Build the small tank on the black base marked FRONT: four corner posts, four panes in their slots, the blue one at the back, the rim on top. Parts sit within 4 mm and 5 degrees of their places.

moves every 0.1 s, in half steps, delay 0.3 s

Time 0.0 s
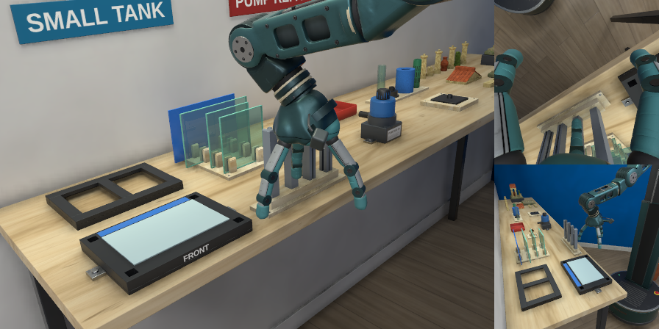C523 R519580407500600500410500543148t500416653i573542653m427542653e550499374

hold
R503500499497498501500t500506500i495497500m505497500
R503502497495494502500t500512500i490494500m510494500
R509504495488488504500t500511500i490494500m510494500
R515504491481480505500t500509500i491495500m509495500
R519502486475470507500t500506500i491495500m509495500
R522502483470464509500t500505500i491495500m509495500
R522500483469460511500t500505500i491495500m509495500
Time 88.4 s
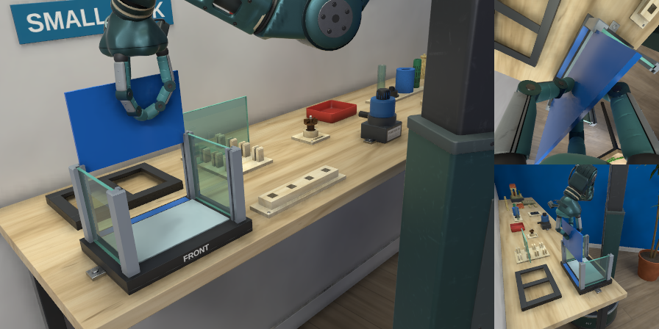C523 R457550420500600498567498426000t500488649i505503647m494503647e529517424

R500570500
R500562500
R503552499
R503538499
R500524500
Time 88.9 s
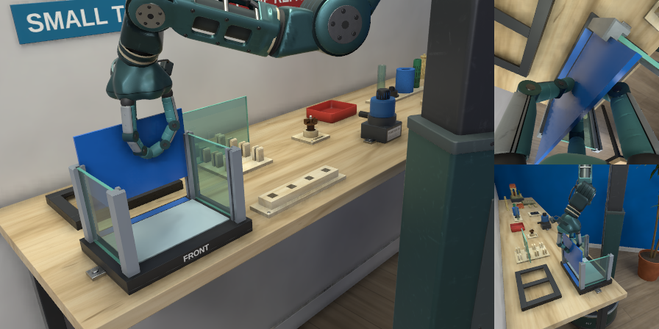C523 R457568420500600498567498426000t500488649i505503647m494503647e532519424

R500512500
R500506500
hold
hold
R500502500t500518489i481489485m519489485
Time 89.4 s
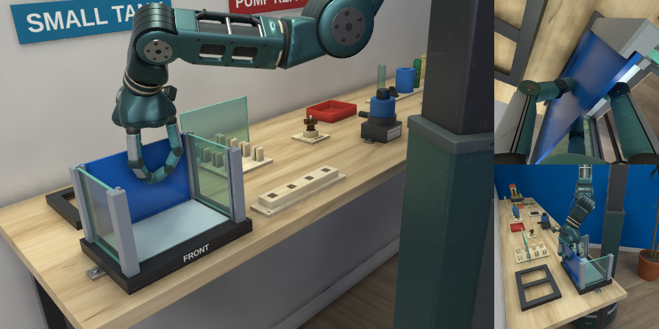C523 R457576420500600498567498426000t500488649i505503647m494503647e533519425

Rt500506497i493496496m507496496
Rt500499500i501500500m499500500
Rt500499500
Rt500499500i501501500m499501500
Rt500498500i502501500m498501500
R500500500
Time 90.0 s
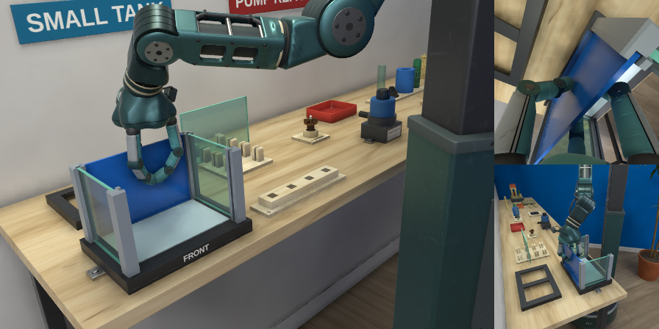C523 R457576420500600498567499426003t500486650i507504648m493504647e533519425

Rt500498500i502501500m498501500
hold
Rt500498501i504502502m496502502
Rt500497501i507504503m494504503
Rt500496502i508504504m493504504
R500496500t500496502i506504503m494504503
R502480501i504502502
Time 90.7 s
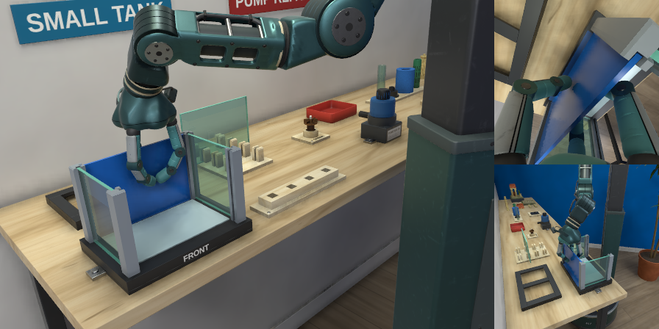C523 R457576420500600498567498426011t500483650i511506649m489506648e533519425

R503458503m497502501
R507432509t500499500i502501500m498501501
R515412517i501501500
R529410536
R544422555500500500500
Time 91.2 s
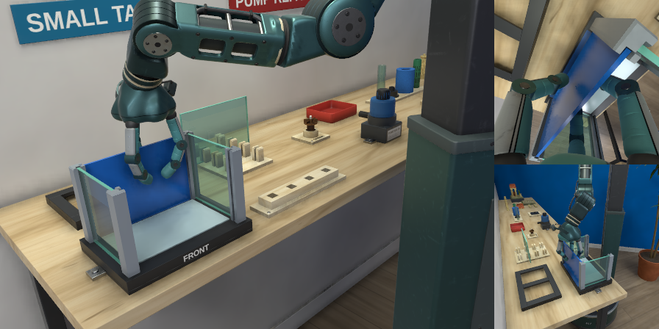C523 R457570420500600498567498426026t500479652i518510652m482511652e533520425

R561452573
R570480583499500502500
R569502589
R565512594497500501500
R554516600497500501500
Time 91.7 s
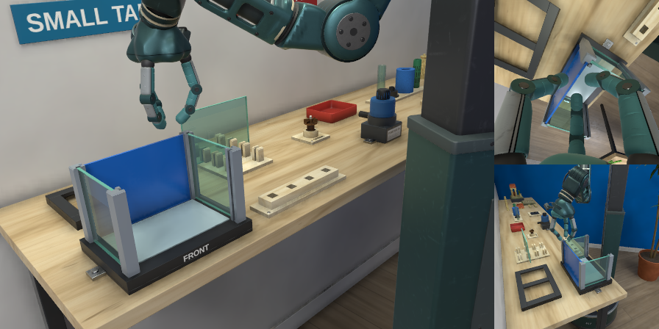C523 R468552433498600497567499426027t500478652i519511652m481511652e541524431

R543516604498502504500
R532516606498502504500
R524516609498500504500
R512516611496500505500
R504514612498500506500
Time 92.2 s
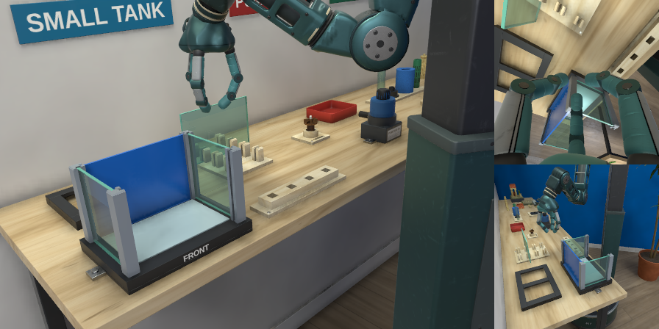C523 R482554459496600495567499426027t500478652i519511652m481511652e554528440

R500514610498500506500
R499514601498500506500
R500510578
R500506552500500504500
R501502524
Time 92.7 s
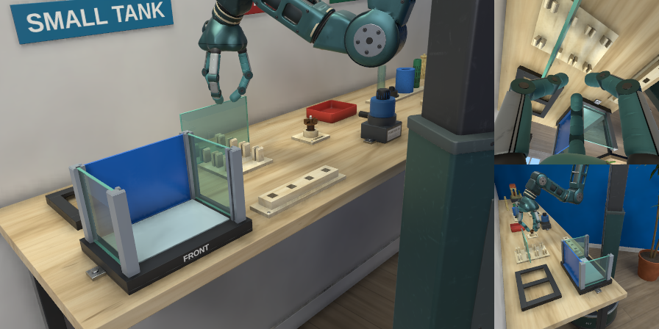C523 R484558488492599491567499426027t500478652i519511652m481511652e552527450

hold
hold
hold
R500514500
R499530502
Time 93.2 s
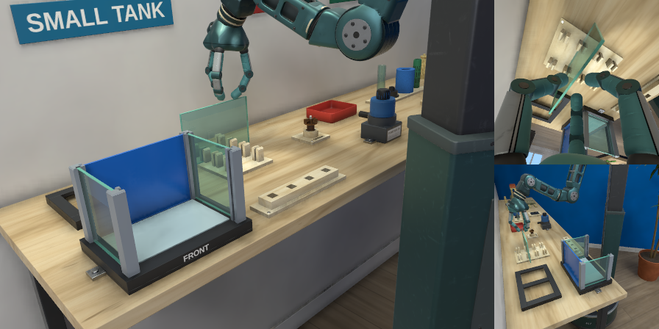C523 R484560497489599491567500426027t500478652i519511652m481511652e552526452

R500546500
R500556500
R501562498501502498500
R501560498t500502500i498499500m502499500
R500548500500500500500t500503499i496498498m505497498
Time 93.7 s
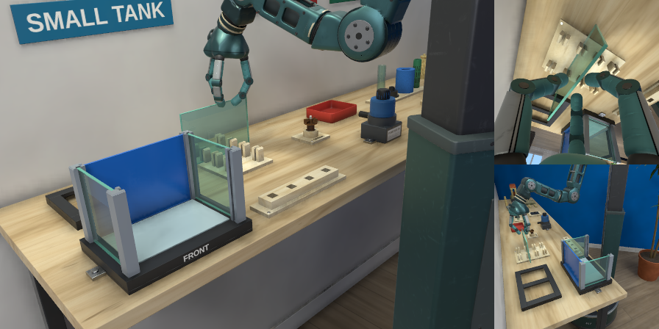C523 R484567497489599491567500426027t500478652i519511652m481511652e553527451

R500534500t500513494i484491491m517490491
R500518500t500501499i498499499m502499499
Rt500508496i490494495m511494494
Rt500511495i488493493m513493492
Rt500516492i482490488m518489487
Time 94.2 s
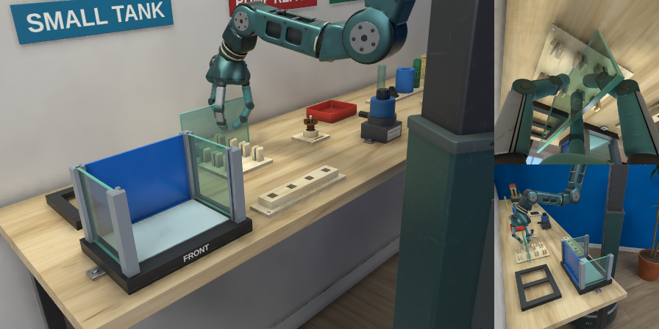C523 R484579497490599491567500426008t500486649i510506648m490506648e555527450

Rt500521488i478487483m522487482
Rt500521487i477487481m523487481
Rt500522486i476486480m524486479
Rt500523486
hold
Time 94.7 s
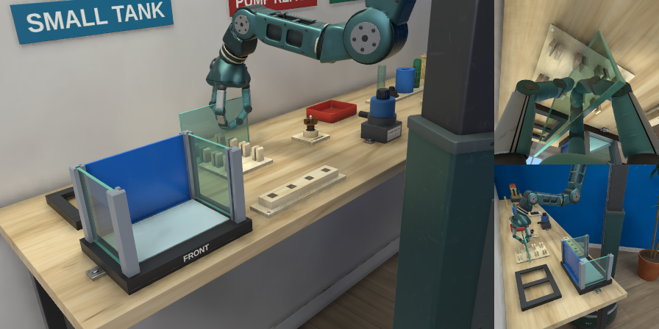C523 R484579497490599491567500426000t500488649i506503646m494503646e555527450

hold
R499482502m525486479
R500460500t500523485
R501434498
R499418491
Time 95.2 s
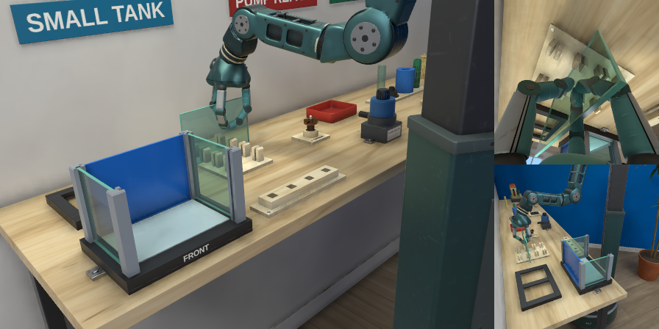C523 R484578497490599491567500426000t500488649i506503647m494503647e555527450

R497410471
R497416445
R496428420497500501500
R497442408
R496454401497500501500
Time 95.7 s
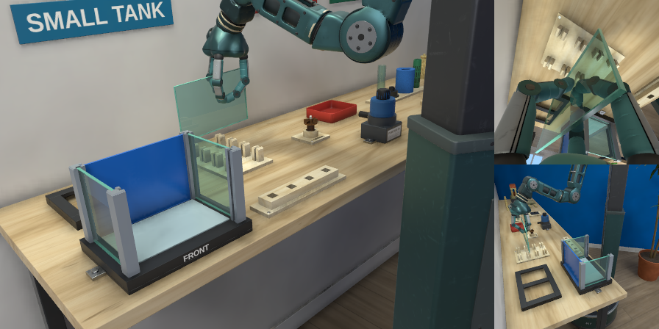C523 R484558491489599491567501426000t500488649i506503647m495503647e552527450

R494462398497500501500
R495468396497500501500
R496472394495500502500
R494476394
R494478394
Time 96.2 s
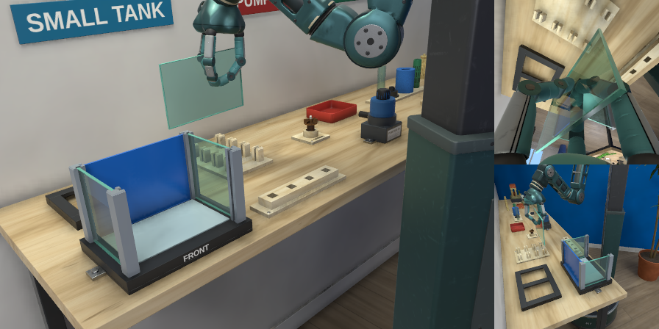C523 R483546465488599490567501426000t500488649i506503647m495503647e552528442

R494480394497500501500
R495484392497500503500
R493488391
R493492391497498503500
R495496392
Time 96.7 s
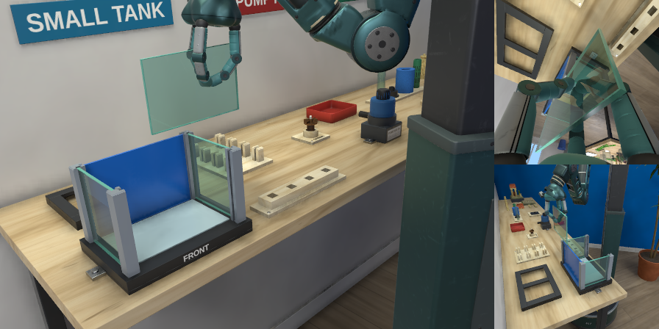C523 R481541437486598488566500425000t500488649i506503647m495503647e551528434

R496498394497500501500
R495502396497500501500
R496504405497500503500
R496510431
R498512458
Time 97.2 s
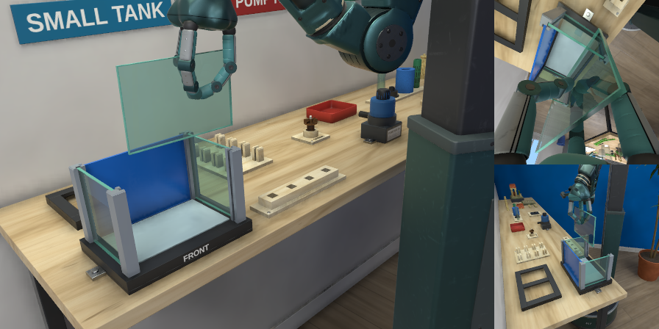C523 R480540409484598487567500426000t500488649i506503647m495503647e547526424

R499510480
hold
hold
hold
hold
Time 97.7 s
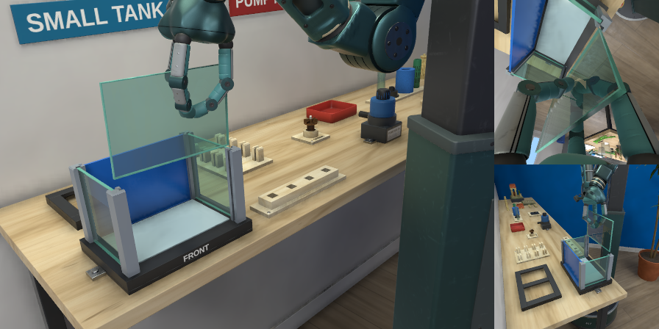C523 R479542398484598486567500426000t500488649i506503647m495503647e547525419

R502502501496498500500
R504504500494498500500
R504508500496498500500
R502510501
R502510501
R504508502
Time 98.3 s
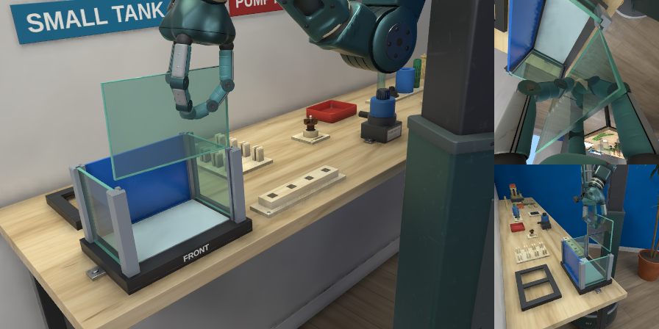C523 R480543398484597483568498426000t500488649i506503647m495503647e548525421

R504506502
R503504503
R499504502501500498500
R498506499504500495500
R495512496505500493500
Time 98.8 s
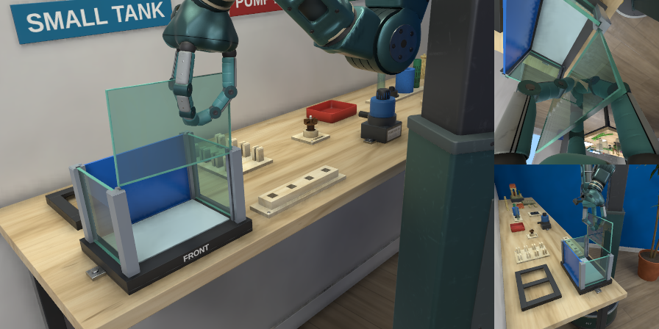C523 R480545398484597482568498427000t500488649i506503647m495503647e550526422

R496516494504500495500
R497512497
hold
hold
R500498500
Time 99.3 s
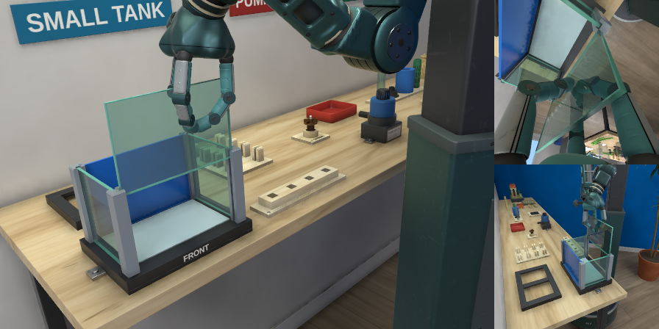C523 R480548398488598485568498426000t500488649i506503647m495503647e548525421

R500502500
R501516498
R500532500
R500552500
R500566500
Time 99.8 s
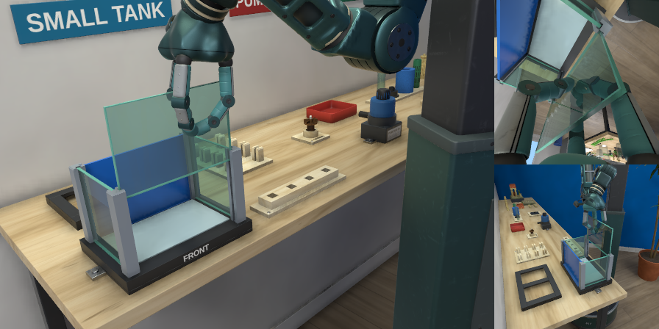C523 R479549398487598485568498426000t500488649i506503647m495503647e549526421

R502572501
R502572501
R500562500
R500552500
R500536500
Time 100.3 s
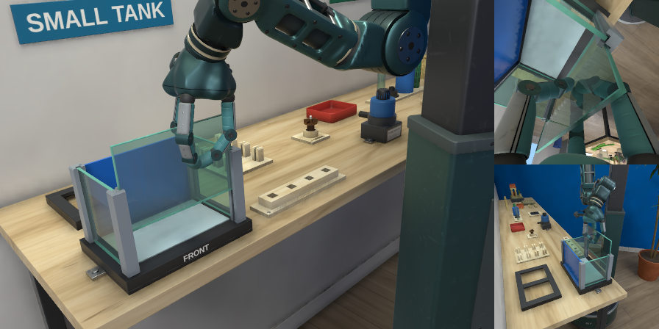C523 R479565398488598485568498426000t500488649i506503647m495503647e554528424

R502524501
R502514501
R500508500
hold
hold
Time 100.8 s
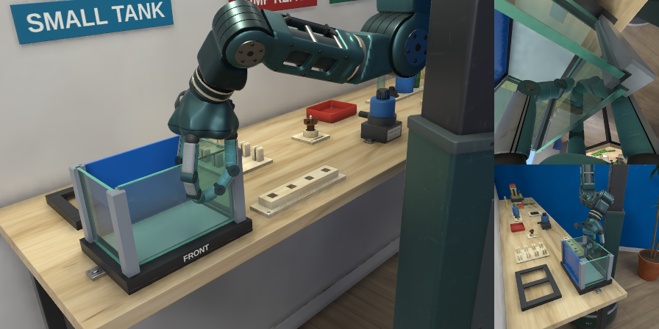C523 R480576398488598485568498426000t500488649i506503647m495503647e556528425

Rt500518489i481489485m519489484
Rt500506497i493496496m507496496
Rt500499500i501500500m499500500
Rt500499500
Rt500499500i501501500m499501500
Rt500498500i501501500m499501500
Ri502501500m498501500
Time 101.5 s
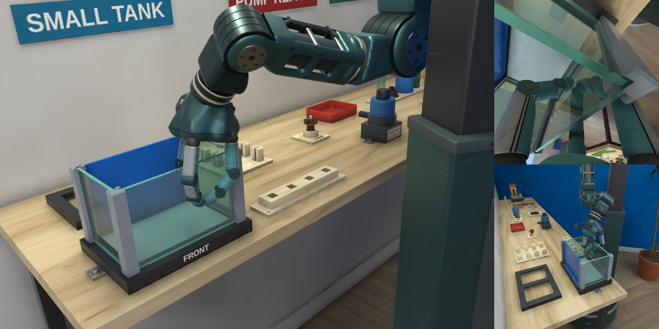C523 R479576398487598485568498426003t500486650i507504647m493504648e556528425

Rt500498500
hold
Rt500501500
Rt500500501i503502501m497502501
Rt500497502i506503503m494504503
R500496500t500495502i507504504m492504504
R500480500i507504503m493504503
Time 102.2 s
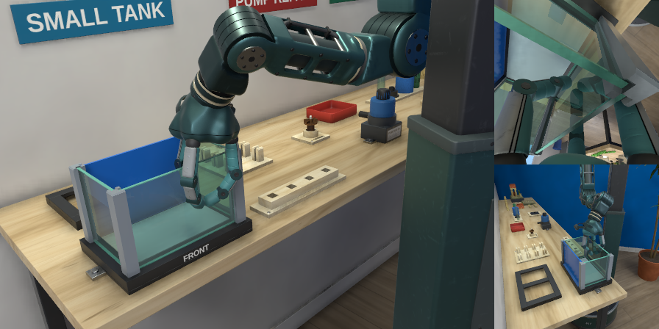C523 R479576398487598485568498426008t500484650i509505647m491505648e556528425

R499460502t500497501i505503502m495503502
R497434501t500498501
R497414503i502501501
R492400508
R486396514503498499500
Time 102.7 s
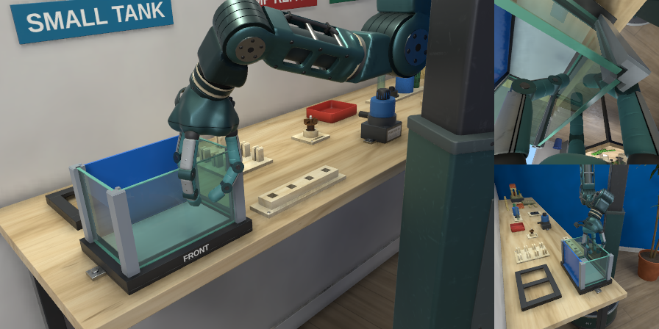C523 R479571398487598485568498426025t500479652i518510651m482510652e555528424

R478398521503496499500
R467410532502494496500
R450440548502492496500
R435474564503492497500
R429508572503490497500
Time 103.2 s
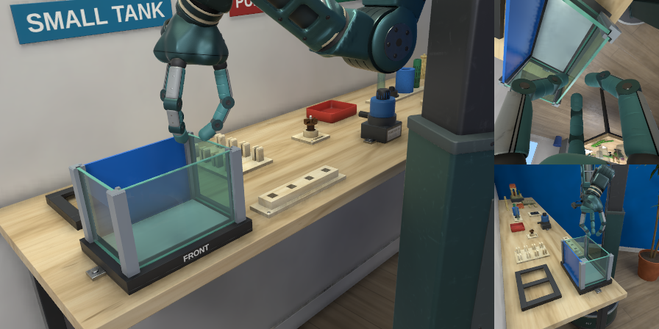C523 R476545401488598486569498428027t500478653i519511652m481511652e543523421

R427530572503488497500t500497500i503501500m497502500
R428542570505484498500t500491500i507504500m492504500
R429544568507482499500t500488500i510506500m490506500
R429544568507480499500
R428542570507476499500
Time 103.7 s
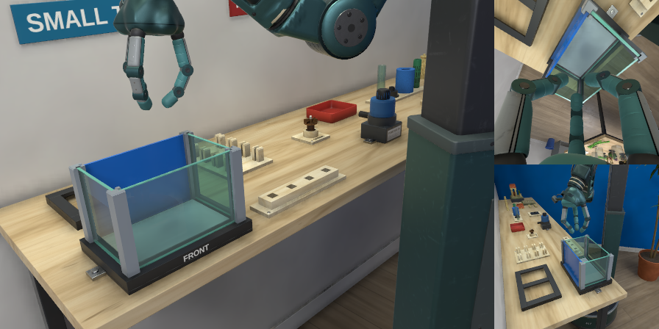C523 R459543418493599488576497435030t500477653i520512652m480512652e531518427

R428542570507472499500
R429544568509472499500
R432542565511472500500
R439538559511474500500
R451528545506480500500
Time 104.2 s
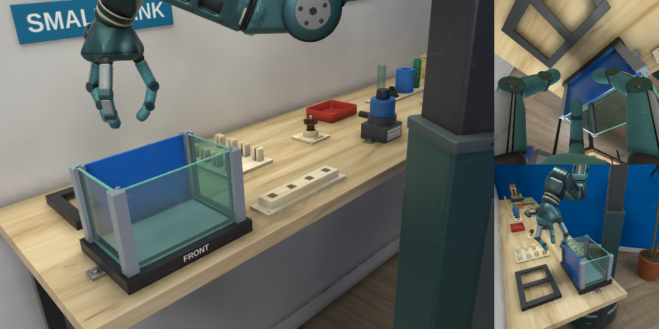C523 R440554437498600493588498452051t500466653i529517652m471517652e519511435

R468520530504486500500
R483510515
R495504502
hold
hold
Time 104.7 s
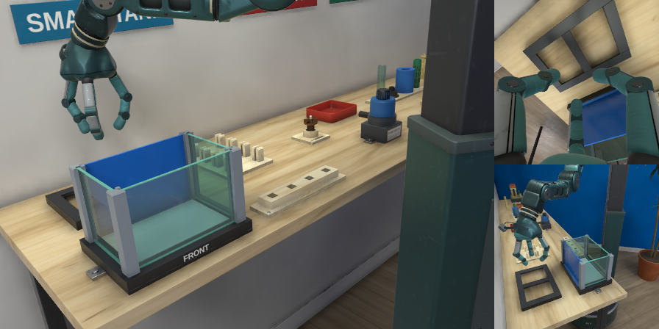C523 R427562449501600499595499469051t500466653i529517652m471517652e509501440

hold
hold
R500508500e503512499
R500524500e503526499
R502540501e503542499
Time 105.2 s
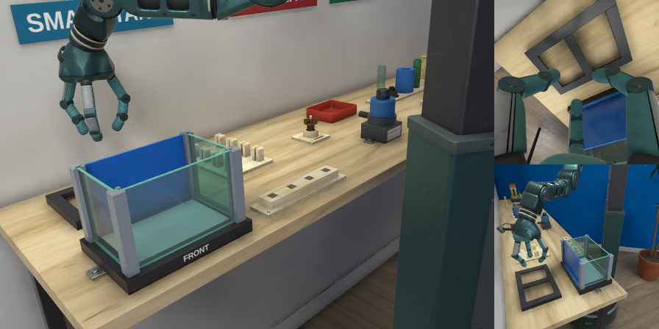C523 R427562449500600500595500469051t500466653i529517652m471517652e510501440

R500550500e502546501
R500558500e500548500
R500554500e500546500
R500548500e503546499
R500544500e503546499
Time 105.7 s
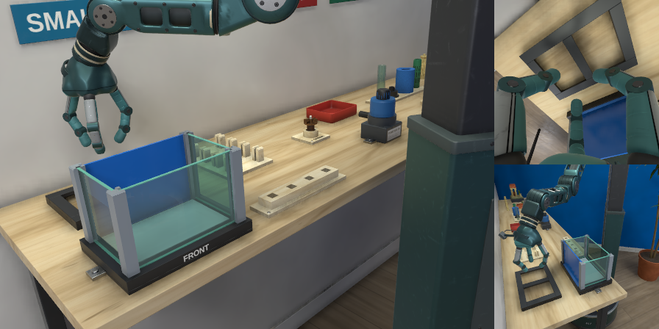C523 R427571449500600499595500469051t500466653i529517652m471517652e510511440

R500546500e502548501
R500542500e503548499
R500530500e503546499
R500514500
hold
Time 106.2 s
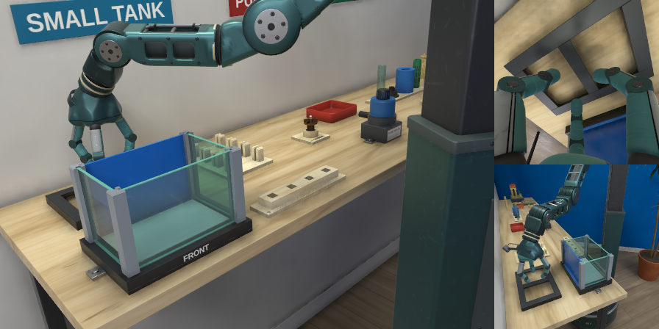C523 R427584449500600499595500469051t500466653i529517652m471517652e510523440

hold
hold
hold
R501516498
R501530498502500501500t500503500i498499500m502499500
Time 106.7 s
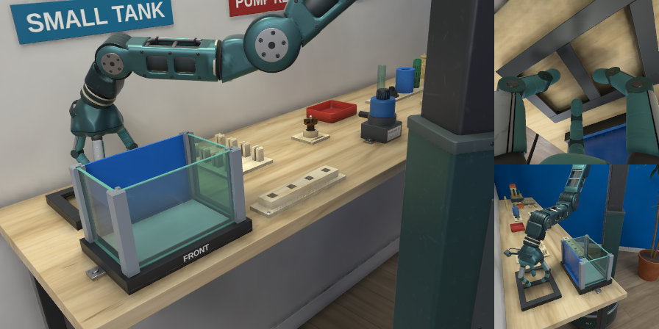C523 R427587449500600500595500469051t500466653i529517652m471517652e510526440

R503536497t500503499i497498499m503498499
R503532497t500506498i493496498m507496498
R501520498t500501500i500500501m500500501
Rt500503499i497498499m503498499
Rt500499501i502501501m498501501
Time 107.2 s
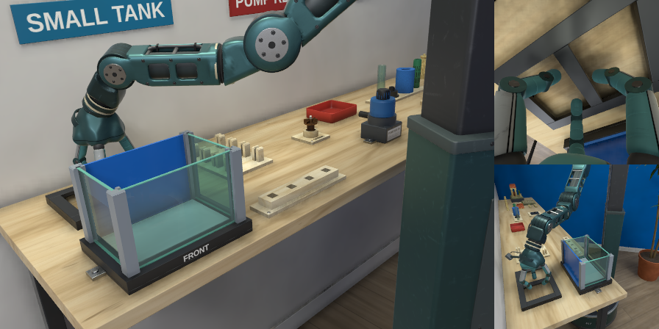C523 R427593449500600500595500469047t500468652i527516652m473516652e510526439

Rt500501501i499499501m501499501
Rt500503501i498499501m502499501
Ri497498500m503498500
Rt500505500i495497500m505497500
Rt500505500
Rt500505500i496498500m504498500
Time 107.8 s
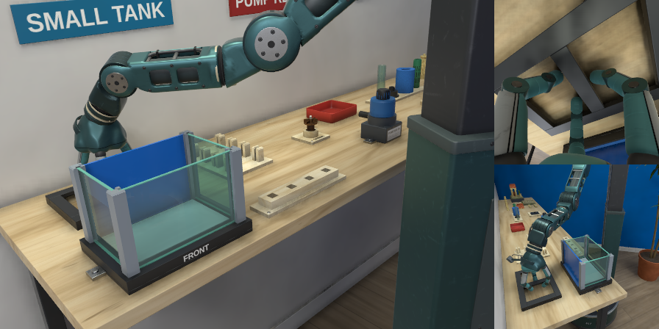C523 R427594449500600500595500469040t500472652i525514653m476514653e509526439

Rt500505500i499500500m504497500
Rt500505500m505497500
Rt500506500m500500499
Rt500506500m499501500
Rt500507499
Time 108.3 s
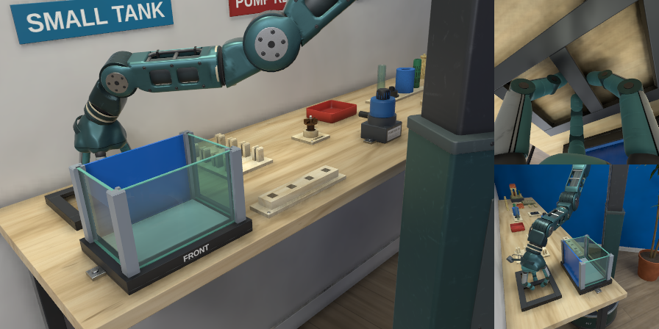C523 R427594449500600500595500469030t500478653i522513653m481511653e509526439

Rt500507499
Rt500504497i493496497m504497498
Rt500506497i487493495m509495496
Rt500509495i483491492m513493494
hold
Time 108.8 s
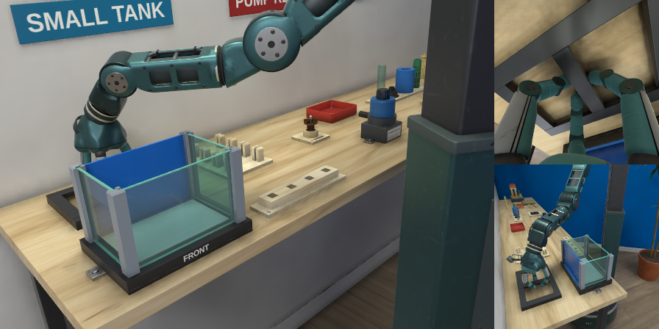C523 R427594449500600500595500469027t500485653i524514653m481511653e509526439

Ri485492493m508496496
Ri485492494m506497497
Rm505498497
R500496500
R500482500m506498497
R503462499i485491493m506498498
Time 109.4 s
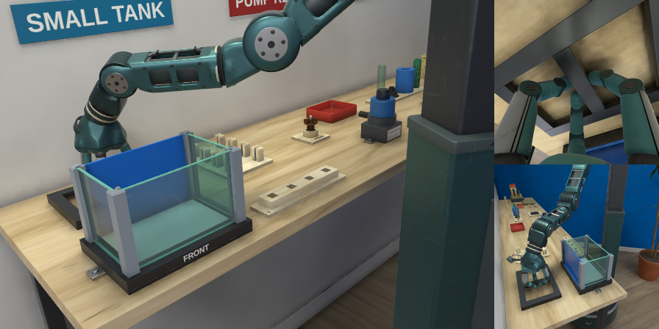C523 R427594449500600500595500469020t500486652i523513653m487508650e509526439

R503434497m505499498
R505412493t501507497m505499498
R509398489t501507497m505500498
R515396480t501507497m505500498
R524402469t501507497m506500498
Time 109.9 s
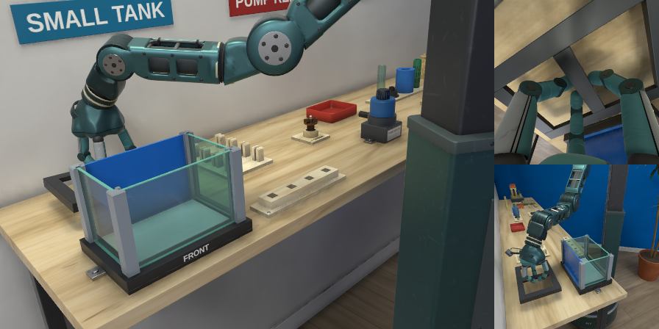C523 R428582448499600500595501469020t500486652i523513653m487507650e511528439

R534408455t501507497i485490493m506500498
R547428439t501507496m506501498
R556446428t501506496i485490492m505501498
R561464419t501506497i484490493m505501499
R563476416t501506497i484490492m505501498
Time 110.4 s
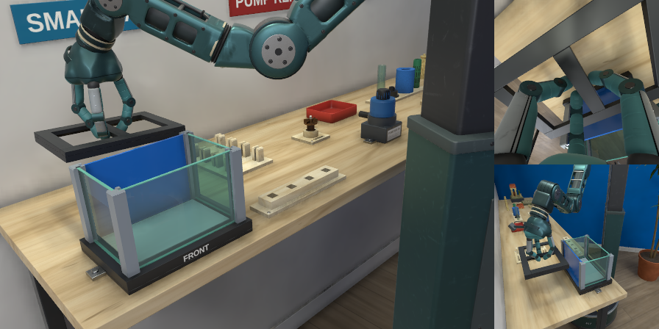C523 R435558439499600500595501469020t500486652i523513653m487507650e512529434

R565490412t501506497i485490492m505501498
R565500412t501506497i485490492m505501498
R562508418t501506498i485490493m505502499
R557512426t501506498i485490493m505502499
R543514444t501506498i485490493m505502499
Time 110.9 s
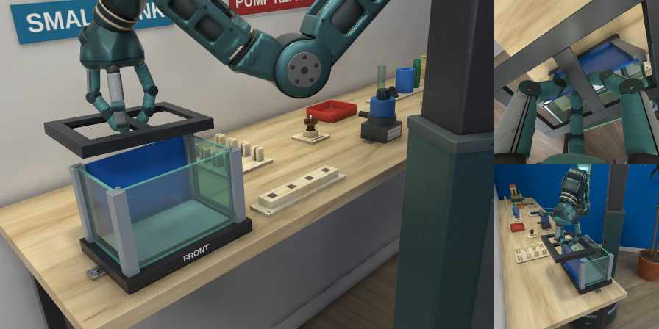C523 R452552417499600500595501469020t500486651i523513653m487508650e520535423

R528514464t501506497i485490492m506502498
R513508484t501506497i485489493m506502499
Rt501506497i485489493m506503499
R500500500498500499500t501506497i485489492m506503498
R500500500t501506497i485489492m506503498
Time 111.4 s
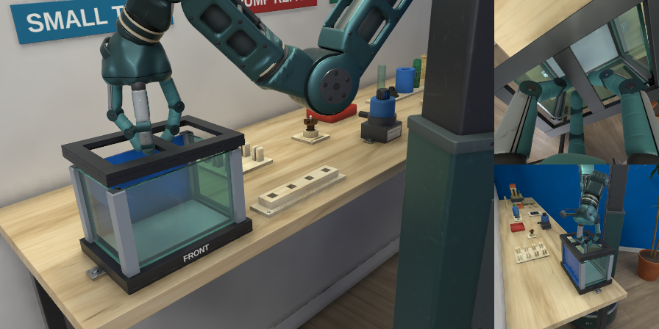C523 R462555404499600501595501469020t500486652i523513653m487508650e527539417

Rt501506497i485489492m506503498
R499500502501498498500t501506497i485489492m506503499
R497502503500498494500t501506497i485489492m506503499
R494506504501496492500t501506497i485489492m506503499
R495508502t501506497i485489492m506503498
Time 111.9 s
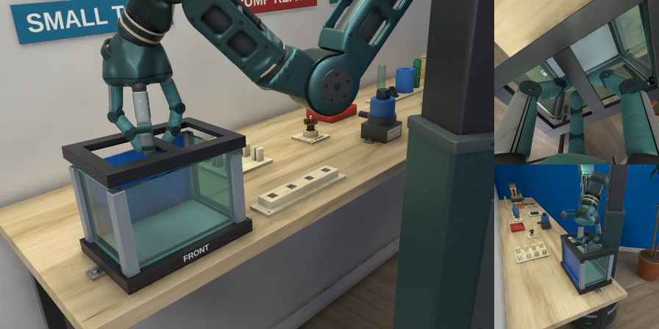C523 R462556404500600500595500469020t500486652i523513653m487508650e526539417

R498508499501498498500t501506497i485489492m506503498
R501510498t501506497i485489492m506503498
R503510499t501506497i485489492m506504498
R502510501t501506497i485488492m506504499
R500508500t501506497i485488492m506504499
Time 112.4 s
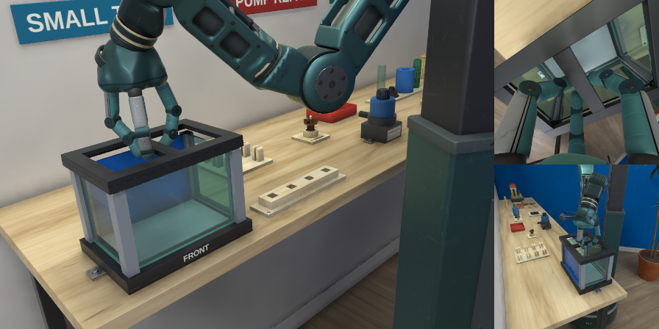C523 R461558404504600501596496471020t500486652i523513653m487508650e525538417

R498508499t501506497i485488492m506504499
R500506500t501506498i485488492m506503499
Rt501506498i485488492m506503499
Rt501506497i485488492m506503498
Rt501506497i485488492m506504498
